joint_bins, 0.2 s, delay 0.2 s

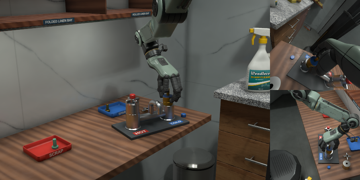R joints 48 48 26 -15 -108 157, 393 -446 110, 0 0 -100, -91 41 0, 53, tips 20 20 149, 30 92 150, 8 92 150, -13 48 79. Torso joints 797. Camera -122 720 517, 48 -83 -29, -87 -49 -1

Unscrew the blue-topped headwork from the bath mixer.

128 128 128 128 128 128 102 128 131 128 128 124 128 128 125 128 128 128 128 128
